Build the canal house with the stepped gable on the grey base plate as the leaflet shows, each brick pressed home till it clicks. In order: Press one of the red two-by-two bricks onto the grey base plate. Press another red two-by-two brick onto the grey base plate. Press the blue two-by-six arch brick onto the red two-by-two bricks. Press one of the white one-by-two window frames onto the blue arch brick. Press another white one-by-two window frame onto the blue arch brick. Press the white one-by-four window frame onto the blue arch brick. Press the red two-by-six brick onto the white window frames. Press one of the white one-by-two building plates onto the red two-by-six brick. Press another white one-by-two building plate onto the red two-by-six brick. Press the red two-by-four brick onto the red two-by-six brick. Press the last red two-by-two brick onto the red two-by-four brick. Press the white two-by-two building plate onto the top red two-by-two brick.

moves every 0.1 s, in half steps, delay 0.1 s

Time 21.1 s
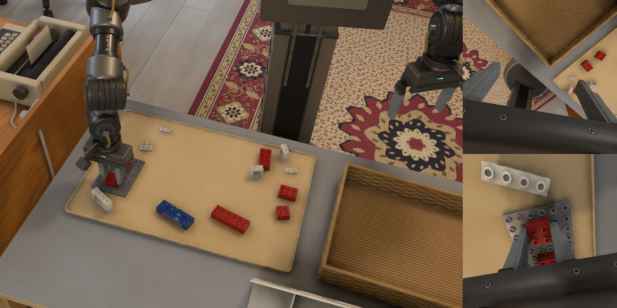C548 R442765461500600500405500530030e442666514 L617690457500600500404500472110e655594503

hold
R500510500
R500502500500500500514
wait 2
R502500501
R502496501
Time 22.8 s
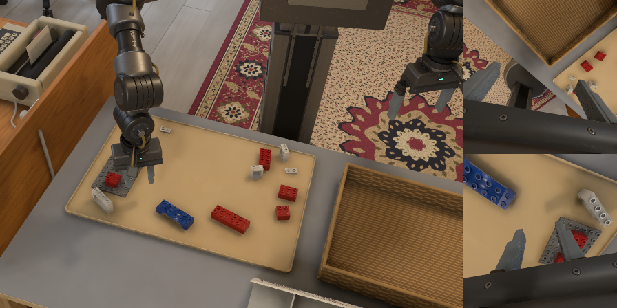C548 R466753447499600500408499460044e457656499 L616690457500600500404500472110e655594503

R587512451500424500500
R578520455500432500500e568514457
R553532469500454500500e552520471
R527536483498476499500e526520485
R507526495
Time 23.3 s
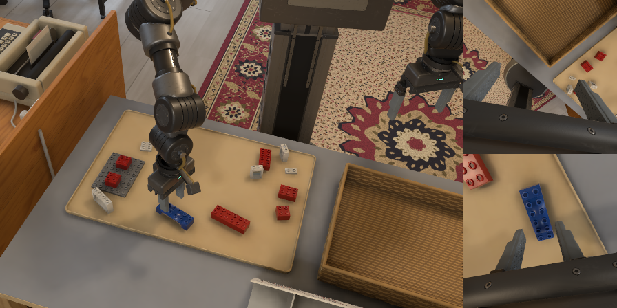C548 R484757436499600500442500419044e472660490 L617690457500600500404500472110e655594504

hold
R500502500500500500500
hold
hold
R498512499
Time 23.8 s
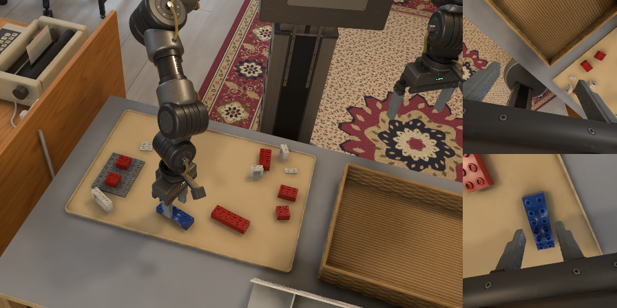C548 R485759436500600500444500417044e473661489 L616690457500600500404500472110e655594503

R497524501
R499534502
R500536500
R500530500
R500520500
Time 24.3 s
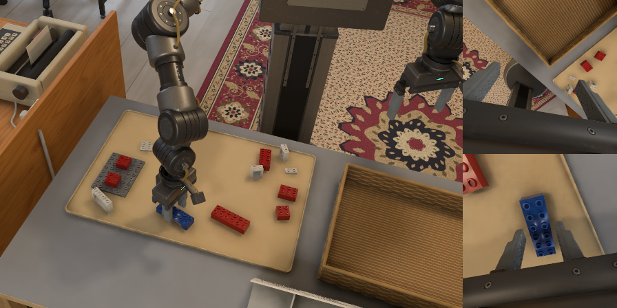C548 R484765436500600500444500417044e475666489 L616690457500600500404500472110e655594503

hold
R500504500
hold
R500504500500500500474
R500502500
hold
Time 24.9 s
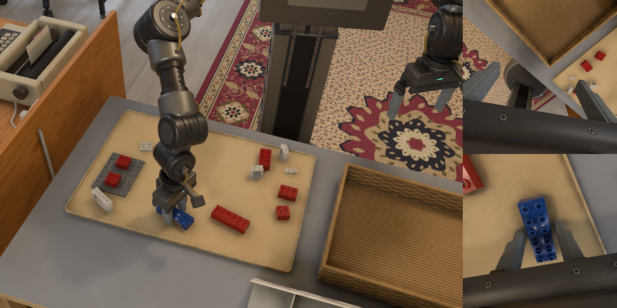C548 R484767436500600500444500417044e475667489 L616690457500600500404500472110e655594503

hold
hold
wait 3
R495486504500504500500
R488472510500510500500
R465466527500530500500
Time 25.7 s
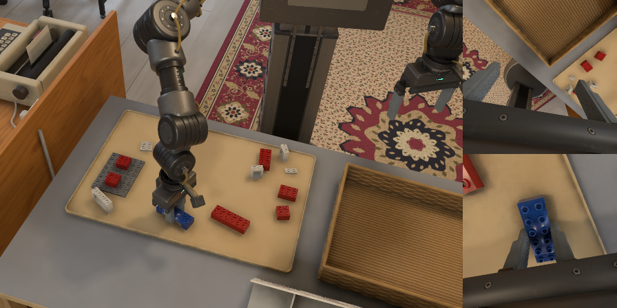C548 R484765437500600500442500418030e473664490 L617690457500600500404500472110e655594503

R446472546500552500500
R429480557500566500500
R422486562501570498500
R422490562501570498500
R423492563500572500500
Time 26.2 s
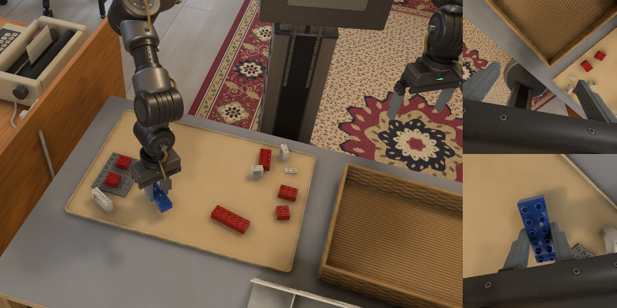C548 R469759449500600500411500454030e453662503 L616690457500600500404500472110e655594503

R425492564500572500500
R425492564500570500500
R427494561500568500500
R436498552500560500500
R453506536500542500500
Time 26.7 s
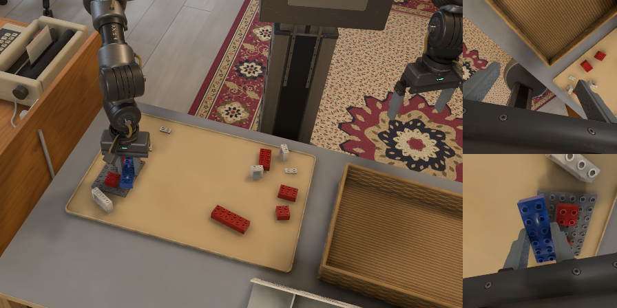C548 R452757463500600499400500508030e440662517 L616690457500600500404500472110e655594503

R473512522502526501500
R488512510502512501500
hold
hold
hold
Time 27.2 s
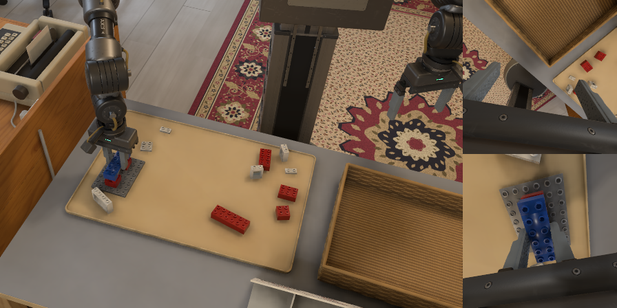C548 R445758468500600500405500530030e436663522 L616690457500600500404500472110e655594503

R502504501
R500508500
R501512498
R500512500
R500512500
R499514502
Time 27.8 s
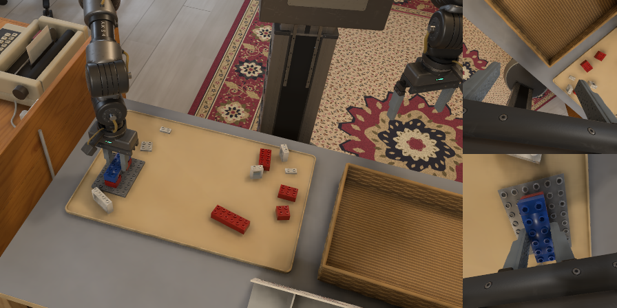C548 R445760468500600500405500530030e436664522 L617690457500600500404500472110e655594503

R499520502
R497522501
R497520501
hold
hold
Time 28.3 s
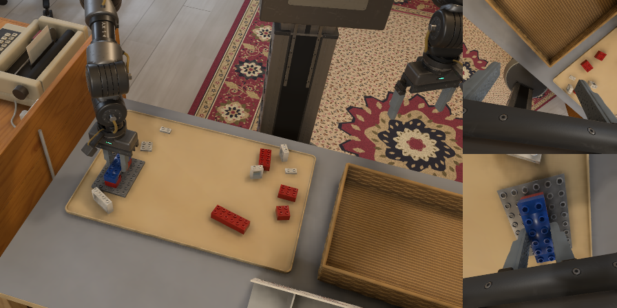C548 R445761468500600500405500530030e436665521 L617690457500600500404500472110e655594503

hold
R499510502
R500504500500500500514e499486502
R500502500e499488502
hold
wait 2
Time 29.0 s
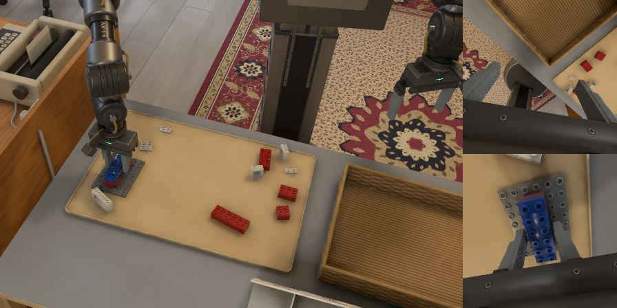C548 R445761468500600500405500530044e436664521 L616690457500600500404500472110e655594503

hold
R500498500
R500484500
R504466500
R521442502500498500500
R544432503500494500500
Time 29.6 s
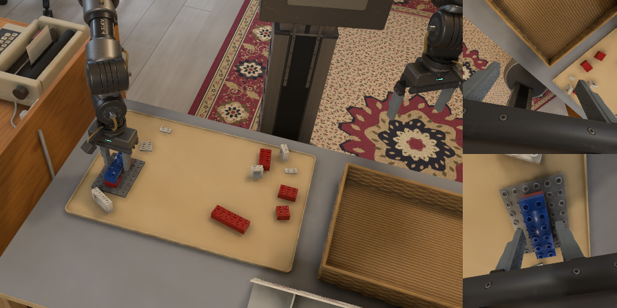C548 R445756468500600500405500530044e435661523 L616690457500600500404500472110e655594503

R580448502500488500500
R609480504500484500500e519482474
R623500502500482500500e532474456
R627504504503482499500e539478448
R629504505503482499500e546486443
